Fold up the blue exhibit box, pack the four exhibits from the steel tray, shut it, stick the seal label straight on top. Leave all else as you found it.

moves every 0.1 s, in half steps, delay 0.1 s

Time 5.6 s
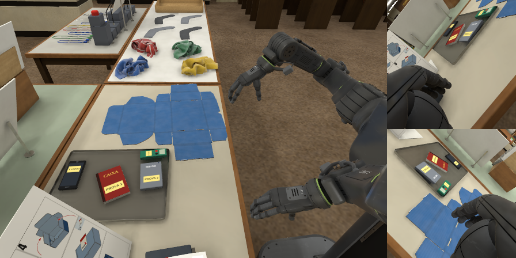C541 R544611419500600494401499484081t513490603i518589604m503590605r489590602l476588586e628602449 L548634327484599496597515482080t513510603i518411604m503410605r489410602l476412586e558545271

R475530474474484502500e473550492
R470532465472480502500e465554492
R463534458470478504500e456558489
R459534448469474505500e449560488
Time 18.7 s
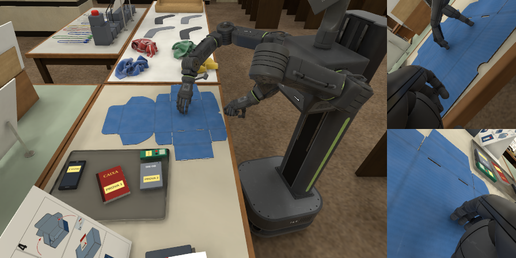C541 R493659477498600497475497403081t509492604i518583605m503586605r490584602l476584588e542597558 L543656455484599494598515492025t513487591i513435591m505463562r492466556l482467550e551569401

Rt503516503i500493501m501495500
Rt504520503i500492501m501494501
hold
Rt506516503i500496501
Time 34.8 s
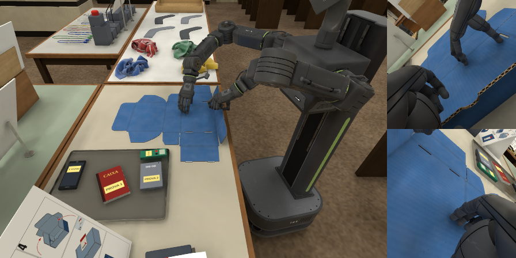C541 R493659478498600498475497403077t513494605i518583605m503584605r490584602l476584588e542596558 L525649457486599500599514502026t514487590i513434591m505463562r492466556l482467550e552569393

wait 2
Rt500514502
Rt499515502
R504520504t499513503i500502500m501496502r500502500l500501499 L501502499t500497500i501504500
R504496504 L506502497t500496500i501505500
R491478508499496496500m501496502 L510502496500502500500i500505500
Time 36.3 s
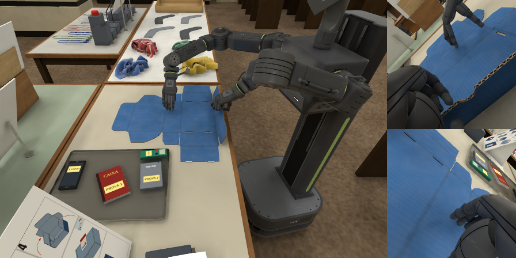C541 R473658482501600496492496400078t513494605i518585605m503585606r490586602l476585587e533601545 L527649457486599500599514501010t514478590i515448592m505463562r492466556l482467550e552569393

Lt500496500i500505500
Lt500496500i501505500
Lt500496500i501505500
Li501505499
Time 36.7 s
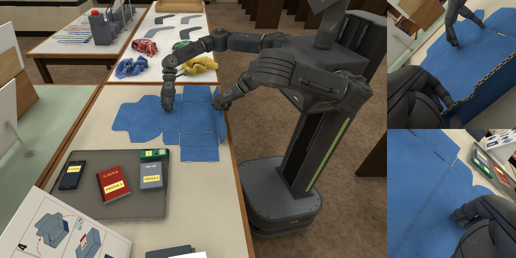C541 R472659482501600497492497400079t513494604i518585605m503585606r490586602l476585587e533601544 L527649457486599500599514501003t514474590i516453592m505463562r492466556l482467550e552569393

Lt500497500
L503498497t500500499i500501499
L506498497t501497498i501503498m500500499r500500499l500500499
Rt499500500 Lt501493496i501507496m500500497r500500497l500500498
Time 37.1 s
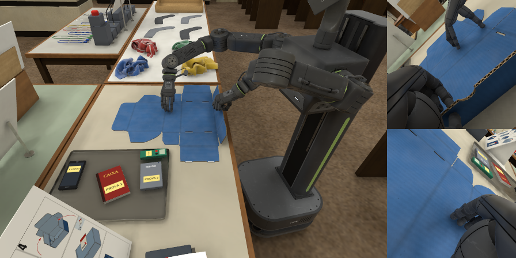C541 R472659482501600497492497400079t513494604i518585605m503585606r490586602l476585587e533601544 L528649456486599500599514501000t515472590i516457591m505463562r492466555l482467550e552569393

Rm500501500 L504498499t502489495i502509494
Lt501490495m500500497l501500498
Lt501488495i501511493m500500497r500500498l501499498
Lr500500498
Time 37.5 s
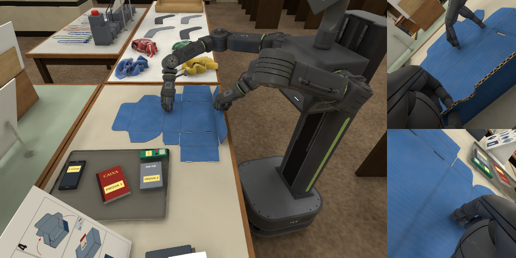C541 R472659482501600497492497400079t513494604i518585605m503585606r490586602l476585587e533601544 L528649457486599500599514501000t515471590i516458591m505463558r492466552l483467547e552568393

Lm500500497r500500498l500500498
R501504499 Lr500500498l500500498
R503510497
R503514497 Li502511492m500500498r500500498l500500498
R503516497t499500500
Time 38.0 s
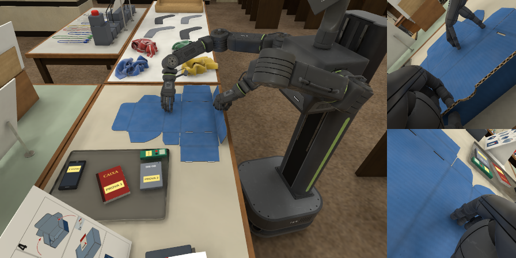C541 R472659482501600497492497400080t513493604i518585605m503585605r490586602l476585587e533601544 L528649456486599500599514501000t515470590i517458592m505463555r492466550l482467545e552568393

R501518499
Rm501501500 Lm500499498r499499499l500499499
hold
Rt499502500
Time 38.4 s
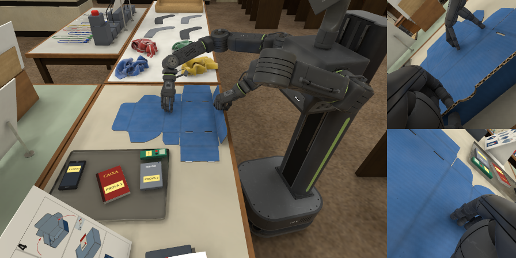C541 R472659481500600497492497400080t513492604i518585605m503584605r490586602l476585587e533602544 L528649457486599500599514501000t514470590i516458592m505462553r491466548l482466543e552569393

hold
Rt499503501m500502501 Lr500499499l500499500
Rt499504501
Rm500503501
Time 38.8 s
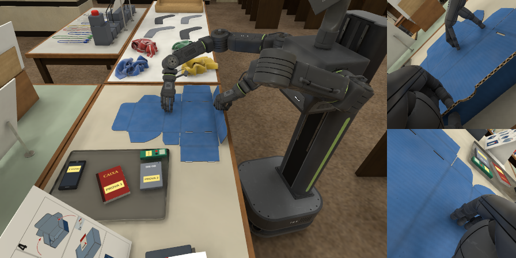C541 R472659481500600497492497400080t513492604i518585605m503584605r490586602l476585587e533602544 L528649457486599500599514501000t514470590i516458592m505462552r491465547l482465543e552569393

Rt499504501 L497494497500500497500
R503520500 L490478498500500486500
Rt499505501 L482460498501500477500
R503518500 L470444498501500466500
Rm500503501 L462434498501500460500
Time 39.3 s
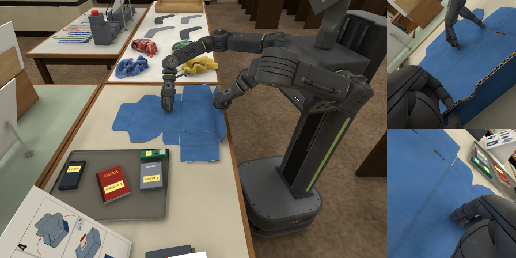C541 R472659481500600497492497400080t513492604i518585605m503584605r490586602l476585587e533602544 L527645456493600499600507501000t514470590i516458591m505462552r491465547l482465543e554566390

Rt499506501 L455428499502500456500
Rm501504501 L448426500501502455500e509486489
L441426501502502453500
L435432501501500452500
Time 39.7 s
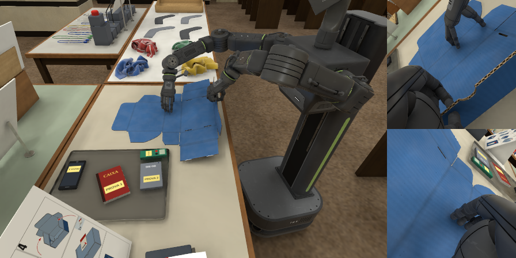C541 R472659481500600497492497400080t513492604i518585605m503585605r490586602l476585587e533602544 L520634456517598499598483501000t515470590i516458592m505462552r491465547l482465543e555564387

Rm500504501 L431438500501500452500e489504541
Rt498506501 L431446500502500453500e486504558
L434456500502502459500e484510565
Rm500504501 L446466499502502468500e484518559
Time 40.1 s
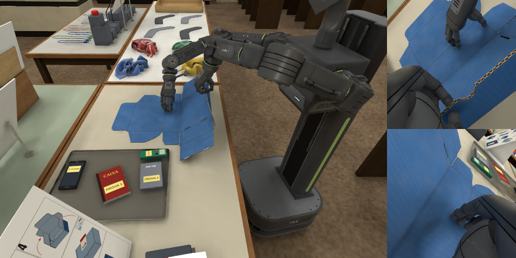C541 R472659482500600497492497400080t513493604i518585605m504585605r490586602l476585587e533602544 L510624456543590500590457501000t515469590i516458592m505462552r491465547l482465543e553565394

L466480499
L492494500500500497500
L524510499501498516500
L548524498501498530500
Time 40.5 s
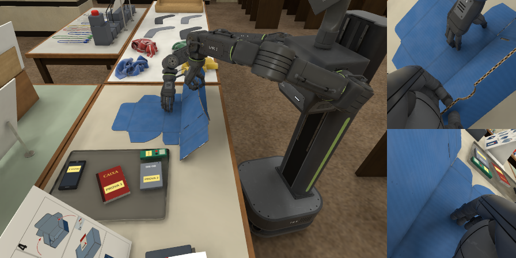C541 R472659482500600497492497400080t513492604i518585605m504585606r490586602l476585587e533602544 L505621456552586500586448500000t515469590i516458592m505462552r491465547l482465543e552566398

L562536499501500538500
L565542499499500540500
L565548499500500541500
L557544498501500535500e523462492
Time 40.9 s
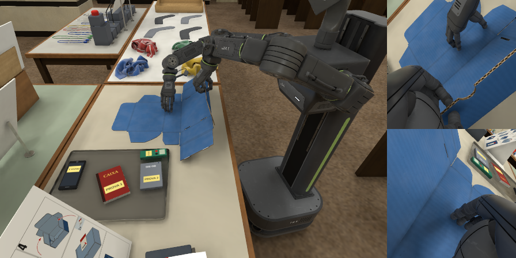C541 R472659482500600497492497400080t513493604i518585605m504585606r490586602l476585587e533602544 L514627456533595500595467501000t515469590i516458592m505462552r491465547l482465543e557559391

L538532499e514474500
hold
Rt498505501m500504500
hold
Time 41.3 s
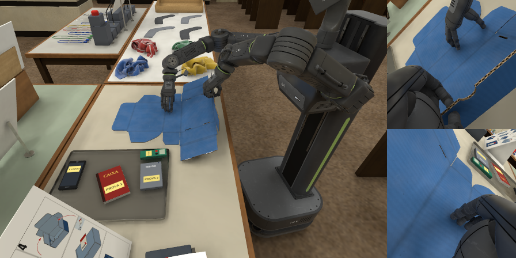C541 R472659482500600497492497400080t513493604i518585605m504585606r490586602l476585587e533602544 L519633456520598500598480501000t515470590i516458592m505462552r491465547l482465543e559556391

Rm499504500
R503516500t498504500i500501500m499506500r500501500l500501500 L501500499500500500500
R503488500i500502500m499507500r500502500l500501499 L513516499500500511500
R501448499 L528536498499500523500e501498507
R499410501500502500500m500507500 L541554497499500534500e490514507
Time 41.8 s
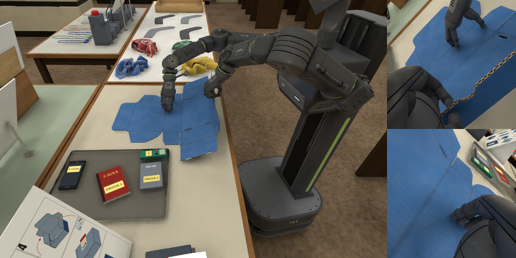C541 R472659482501600497492497400081t512495604i518586605m503589606r489587602l477584588e533601544 L520634457517599500599483501000t515470590i516458592m505462552r491465547l482465543e559555391

R497382508501508501500t500498501m500498500 L548560498501500538500
R488394525503520500500t501496500m501496500 L547564500502500540500
R475418540503532500500t502496500 L538564499502500540500
R466442552503542500500m500498500 L525550501502500528500
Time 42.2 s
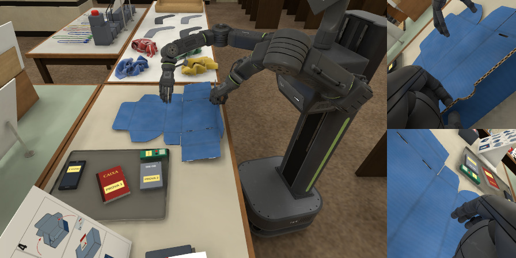C541 R471642484500600498486498401081t511493604i518587605m503589605r489587602l477583588e534593547 L526644456496600499600504501000t515469590i516458591m505462552r491465547l482465543e556559395

R463454557503546500500m500499500e512472519
R463458560503546500500e512468516 L508510500501500507500
R465460559503546500500e508472512
R474470545503536500500
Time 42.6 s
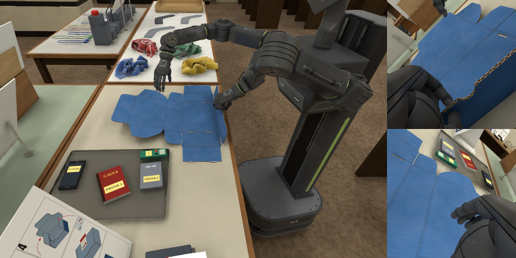C541 R464634493500600499462499407081t513491604i518587605m503588605r489587602l477584588e537588550 L528648456486599500599514501000t515470590i516458591m505462552r491465547l482465543e554561397

R485482525
hold
L501502499
hold
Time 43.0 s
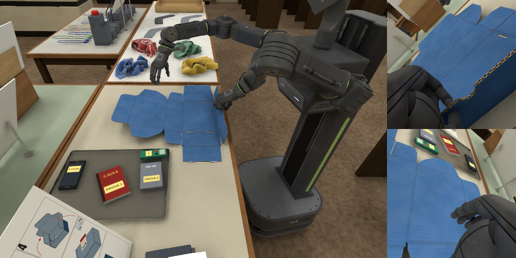C541 R461632498500600500451500413081t513491604i518587605m503588605r489587602l477584588e538587551 L528648457485599500599515501000t515470590i516458591m505462552r491465547l482465543e554561397

hold
L501498499500500500500
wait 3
R481504512501516499500 L501500499t500493496i502508494
R460510525501530499500 L501502499499500499500t500498499i501503499
R443516535503544497500 Lt500501500i500499500
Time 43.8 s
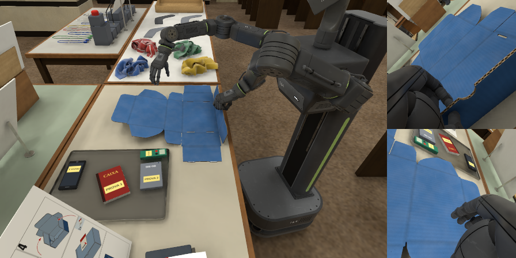C541 R460632499501600500448501415081t513491604i518587605m503588605r489587602l477584588e537587550 L528648457485599500599515501000t515470590i516458591m505462552r491465547l482465543e554561397

R437516538503548497500 L501496499t500501500
R435516540506550497500 L501466499t500502500i499497500
R435516540504550499500 L502432496500502500500t500503500i499497500
R435514540504550499500 L493412481500510500500t500506500i499492500m500500502r500500501l500500501e541446447
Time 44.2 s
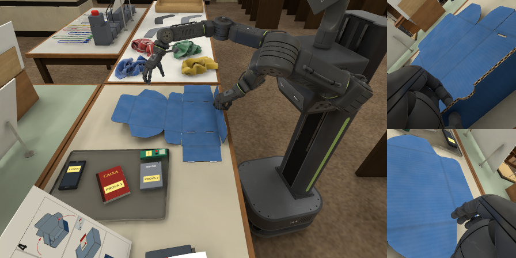C541 R449635505504600501428504431081t513491604i518587605m503588605r489587602l477584588e533588544 L528646457486599500599514500000t515472590i516456591m505462552r491465547l482465543e556559396

R440514538504548499500 L484416463500522497500t499510500i498486500m500501504r500502503l500502502e545462410
R457510527504536499500 L470438440500534497500t499514501i498483500m500502505r500501505l501503503e541494378
L459462423499544496500t499515503i498481500m500501506r500501503l500501503e541516364
R493500504 L454478414499548496500t499516508i498482506m500500505r500500502l500500502e547522370
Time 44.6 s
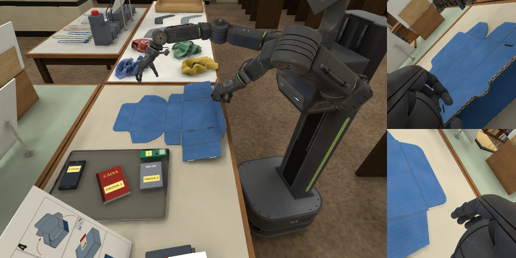C541 R440637511506600502413506451081t513491604i518587605m503588605r489587602l477584588e530589537 L525634451487599501598513488019t514484591i514441591m505464557r492466551l482467545e563555379

L454486411497550494500t499516512i499482513m500499504r500500502l500500502e554516388
L454488411497550494500t500516511i500487513m500500503e556510408
L453488410499552496500t502509506m500500502r500500502e553514419
L453488410499552496500t500502501i501498501r500500502l501500501e544530425
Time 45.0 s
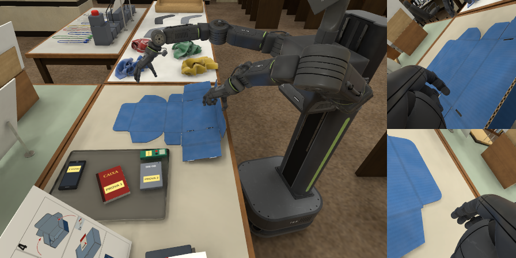C541 R440637511505600502412506452081t513491604i518587605m503588605r489587602l477584588e530589537 L517632437492600502592508461051t513504604i512418605m505464562r492466553l482467548e572557363

L451490408500552497500t499499500i500499500l501500501e534552426
L451504408499550496500l500500501e520574431
L454524408497550497500r500500501l500500501e508592439
L461560416499548499500l500500501e497604453
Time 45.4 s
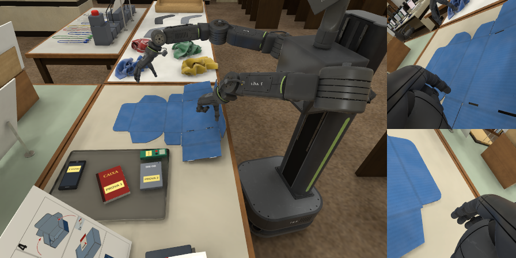C541 R440637511505600503412506452081t513491604i518587605m503588605r489587602l477584588e530589537 L509631422496600503577505437051t513504605i513417605m505464562r492466555l482467549e576567351

L468592420499544499500e488610467
L473614429499538499500
L477618436497532500500
L486604453497524500500
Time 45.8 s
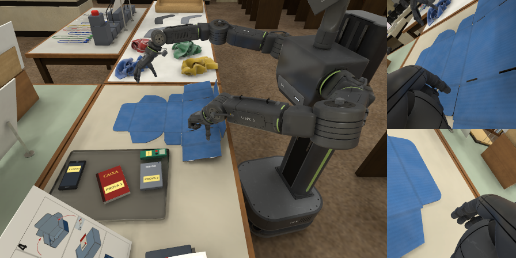C541 R440637511505600503412506452081t513491604i518587605m503588605r489587602l477584588e530589537 L503645409498600503560504420051t512504605i513417605m505464562r492466555l482467550e575584346

L492580472
L499548487
L502524496499502501500
hold
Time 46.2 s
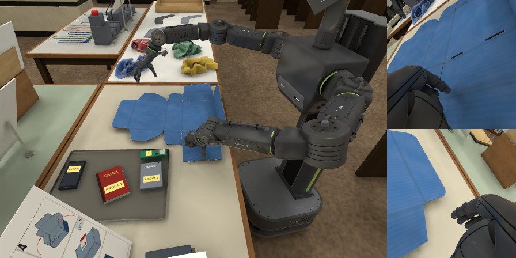C541 R440637511505600503412506452081t513491604i518587605m503588605r489587602l477584588e530589537 L502658404499600503554503416051t512504605i513417605m505464562r492466555l482467550e574592346

hold
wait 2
L501504501
L501510501
L501516501
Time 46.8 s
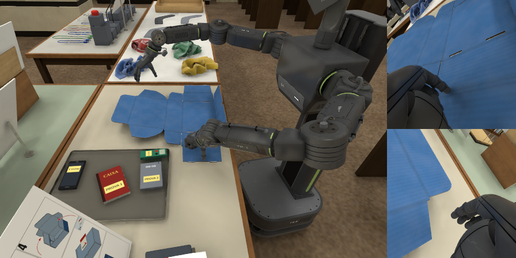C541 R440637511505600503412506452081t513491604i518587605m503588605r489587602l477584588e530589537 L502659404499600502554503416052t512505605i513417605m505464562r492466555l482467550e573592346

L501520499
L503522497
L503524497
L504526496t500497501
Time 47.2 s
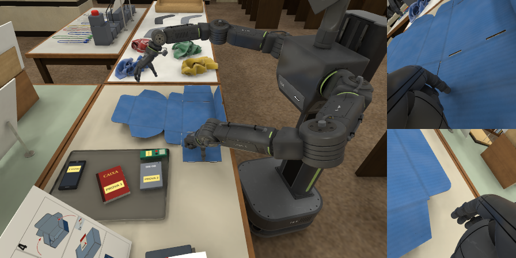C541 R440637511505600502412506452081t513491604i518587605m503588605r489587602l477584588e530589537 L501659405499600501554501416054t512507604i513417605m505464562r492466555l482467550e572592347

L504528496t501496501
Lt501495501
hold
Lt501494501
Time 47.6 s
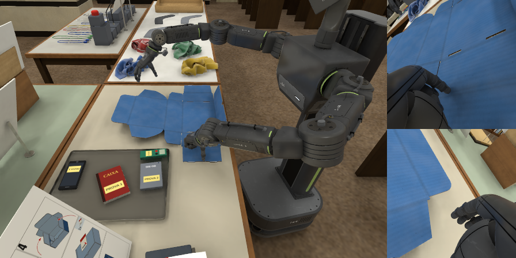C541 R440637511505600502412506452081t513491604i518587605m503588605r489587602l477584588e530589537 L501659405499600501554501416055t512507604i513417605m505464562r492466555l482467550e572593347

Lt501493501
hold
Lt501492501
Rm500499500 Li500501500
Ri499501500m500486499r500494501l500501499 Lt501491502
Rt500499500i497501500m500464488r500469496l501485504
Rt500498499i496501499m501454468r501452477l504459496 Lt501491502
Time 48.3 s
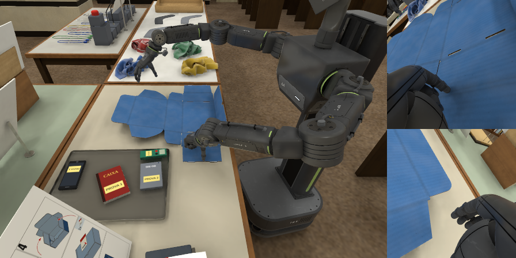C541 R440637511505600502412506452080t513491604i517588605m503580605r490584603l477583589e530589537 L501659405499600500554501416054t513507604i513416605m505464562r492466555l482467550e572593347

Ri496501499m502466462r502455457l506451473 Lt500490502
Rm501484473r502476461l504466458 Lt500489502
Ri499503499r501493477l501490466
Rm500498494r500500491l500500486 Lt500488503i499502501
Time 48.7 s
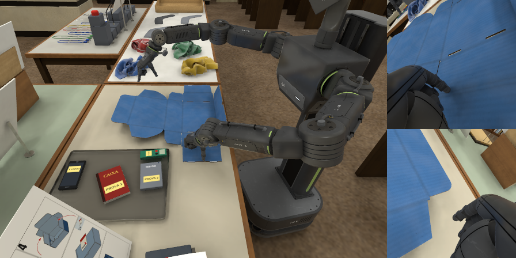C541 R440637511505600502412506452059t513490603i513586605m505537567r492533560l482532555e530589537 L501659405499600500554501416054t513507604i513416605m505464562r492466555l482467550e572593347

Rr500500496l501500497
Rr500500498l500500498 L504530496t501488502
Rr500500498 Lt500492502
Rl500500499 Lt500489502i500508502m500500499r500500499
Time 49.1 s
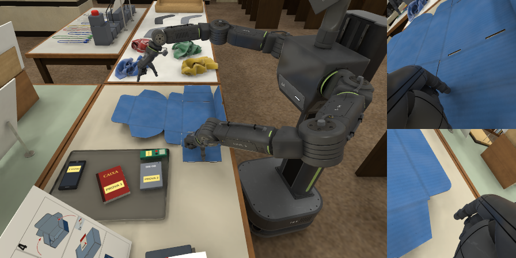C541 R440637511505600502412506452061t513490603i513589604m505536563r491533556l482532551e530589537 L501659405499600500554501416054t512507604i512417606m505464562r492466555l482467550e572593347

Rl500501499 Lt501482502i501515502m500500497r500500497l500500498
Lt501476502i501521502l501500498
Lt501475502i501522502m500500497
Li501521502m500500497r500500498l501499498
Lt500478503i501518502r500500498
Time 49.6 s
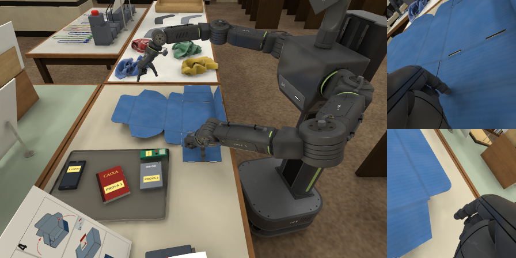C541 R440637511505600502412506452061t513490603i513589604m505536563r491534555l482533550e530589537 L501659405499600501554502416052t512506604i512419606m505463559r492466553l483467548e572593347

Lt500480502i501516501m500500497r500500498l500500498
Li501514501r500500498l500500498
Lm500500497r500500498
Lr500500498l500500498
Lt500482502i501512501m500500498r500499498l500499498
Lt500484502i501511501m500499498
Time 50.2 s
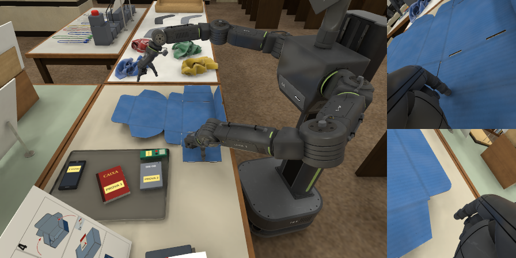C541 R440637511505600502412506452061t513490603i513589604m505536563r491534555l482533550e530589537 L501659405498600501554502416052t512507604i512420606m505463554r492466548l482466544e573593347

Lt500485502i501509501
Lt501487502i501507501r500499499l500499499
Lt501489502i501505501
Lt501490502i501504501m500500501
Lt500492502i500503501m500500502r500499501l500500501
Li500502500r500500502l500501502
Li501503500m500500502
Lt500487502i501507501
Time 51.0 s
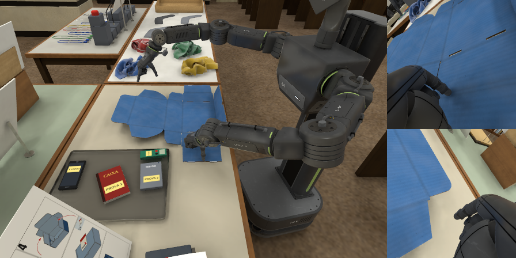C541 R440637511505600502412506452061t513490603i513589604m505536563r491534555l482533550e530589537 L501659405498600501554502416053t512507604i512420606m505462555r492465549l482466544e573593347

Lm500500499r500500499l501500500
Lt500488501i501506501l500499499
Lt500489502
Li500505501
Lt500491502i500503501
Lt500492501i500502500m500500501r500500501l501501501
Li501503500m500501502l501501502
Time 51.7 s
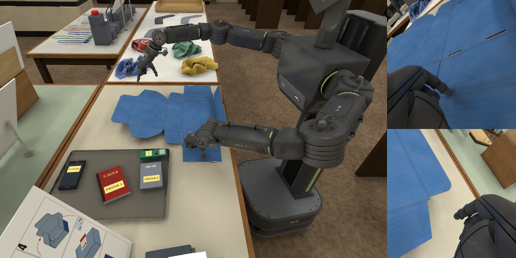C541 R440637511505600502412506452061t513490603i513589604m505536563r491534555l482533550e530589537 L501659405498600501554502416053t512507604i512420606m505462554r492465548l481465543e572593347

Lt500489502i501506501l501501501
Lt500490502i501505501
Lt500491502i500503501
Lt500493501i500501500m500500501r500500501l500500501
R499506496500500503500t500507501i500497501 Lt500494501m500500502
R496526493497498508500t500511498i500492501 Li501500500r500501502l500500502
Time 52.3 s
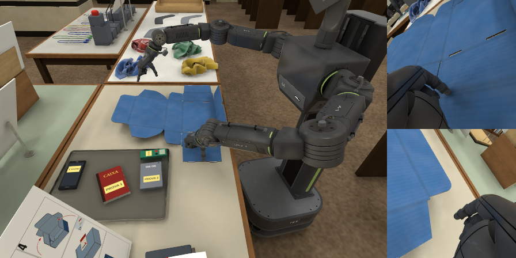C541 R440637511505600502412506452060t513490603i513589604m505536563r491534555l482533550e530589537 L501659405498600501554502416053t512507604i512420606m505463556r492465550l482466545e572593347

R493548490494498514500t500515492i500489496 Lm500500502
R489558491t500514487i500488491 Lt500495501m500500502r500501502l500501502
R487560493t500509490i500489487 Li500499500m500500502
R483574494i500497494 Lt500496501m500500502r500500502
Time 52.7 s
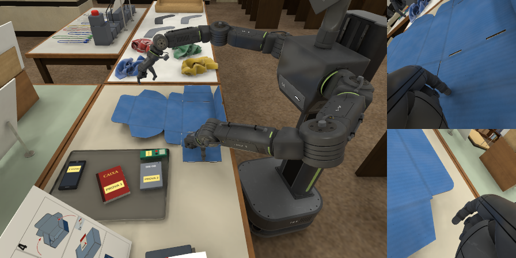C541 R439645510499600500413499451034t513508593i513572597m505536563r491534555l482533550e530594538 L501659405498600501554502416053t512507604i512420606m505464559r492466552l482467547e573593347

R483586494t500502498i500497495 Ll500500501
R487570493501500499500t500502500i500499501m500500499 Lm500500501
R494542494t500506499i500494500m500500498r500500499l500500498 Lm500500501r500500501
R507516493503500497500t500500501i500499500m500500499r500500501l501500500e500494500 Li501498500l500500501
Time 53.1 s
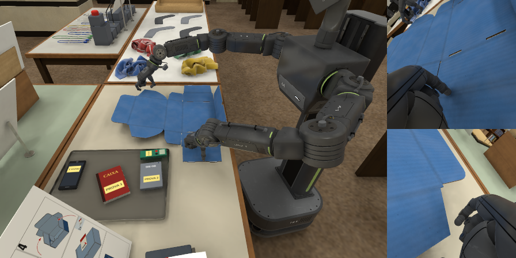C541 R437656510499600500413499451030t513510591i513570594m505536562r491534555l482533550e528601533 L501659405498600501554502416053t513507604i512420606m505464560r492466553l482467548e573593347

R516506490504500496500t500504499i501494496m500500499r500500499l501500499
R523504489503500494500t500497499i500501497m500500501r500500501l500500501 Lm500500501
R524498491503500494500t500498499 Lt500494502i501500500
R523480492 Lt500491502i500504500m500500499r500500499l501500499
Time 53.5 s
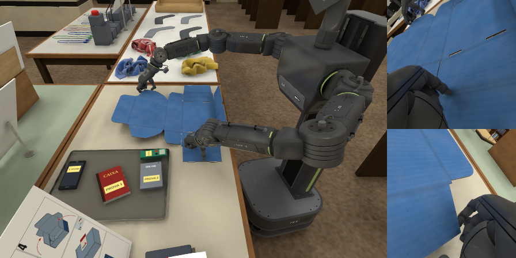C541 R440657508502600501413502451028t513511591i513567591m505536562r491533555l482533550e529598536 L501659405499600501554502416053t513507604i512420606m505464561r492466554l482467549e572593347

R523458495 Lt500489502i500505501m500500497r500500498l501500498
R528428495499500501500 Lt500486502i501508501
R538408497497500506500 Lt500487502m500500497r500500498l500500498
R548398495 Lm500500497r499500498l500500498
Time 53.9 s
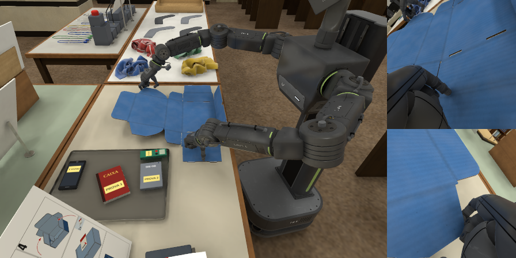C541 R443650508502600502412502452030t513510591i513569591m505537562r491534556l482533550e532591543 L501659405499600501554502416053t513507604i512420606m505464559r492466552l482467547e573593347

R557396496i500499500 Lr499500498
R567402497e548444559 Lt500488502i500506501m500500497r500500498l500499498
R575408497499498499500e554448559 Lt500489502i500505501r500499498
R585416499499492499500i500499500m501500500 Lt500490502i500504501m500499498
